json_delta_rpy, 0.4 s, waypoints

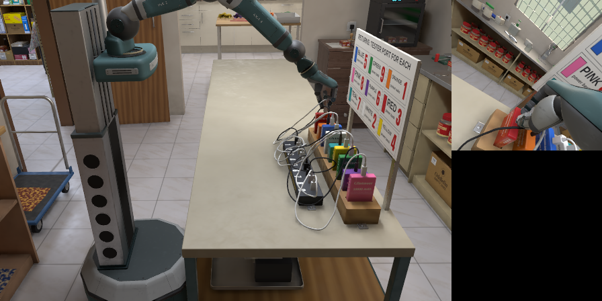R 787 -119 157, 7 3 -100, 97 -24 6, 0, tips 12 36 125, 16 58 127, 7 45 65. Base. Camera 371 -1413 639, 3 89 -45, 100 -4 -1

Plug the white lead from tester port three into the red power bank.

{"arm": {"position": {"x": -1.8, "y": 2.6, "z": -1.5}, "rotation": {"roll": -0.2, "pitch": -0.9, "yaw": 0.0}, "thumb": {"thumb_x": 3.8, "thumb_y": 13.1, "thumb_z": -3.9}, "index": {"index_x": 2.0, "index_y": -13.5, "index_z": -4.5}, "middle": {"middle_x": 0.0, "middle_y": 0.0, "middle_z": -1.5}}, "base": {"forward": 0.1, "left": 0.0, "turn_left": 0.0}}
